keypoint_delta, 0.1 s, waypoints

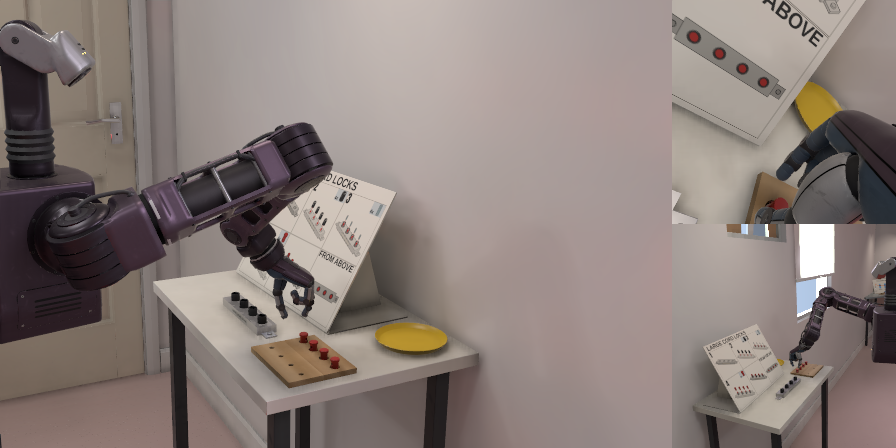R -65 524 1347, 0 100 0, 97 0 25, 14, tips 12 21 104, 13 58 105, 5 37 62, -8 34 55, -18 33 50. Base. Camera 583, 1 25 97, 100 -2 0

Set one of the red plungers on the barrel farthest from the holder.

R517516480506501504499500492t500500500i500500501m500500500r500500499l500500500 B500499500
